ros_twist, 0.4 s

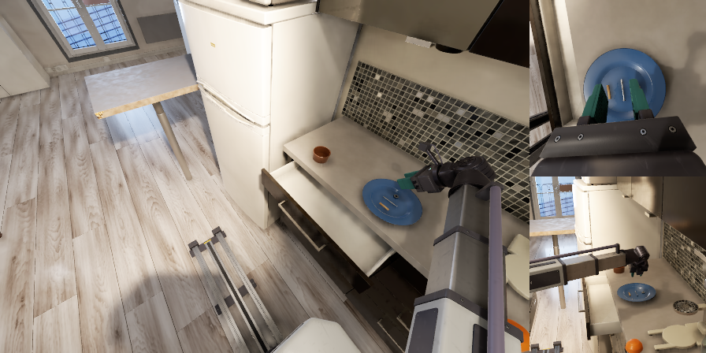R 670 317 1032, 0 59 -81, 100 1 0, 36. Base. Camera -1 233 1588, 37 53 -76, 82 -57 0

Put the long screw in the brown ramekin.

twist: {linear: {x: 0.001, y: 0.000, z: -0.101}, angular: {x: -0.05, y: 0.00, z: 0.00}}
gripper: {position: 0.036}
cmd_vel: {linear: {x: 0.000, y: 0.000}, angular: {z: 0.000}}
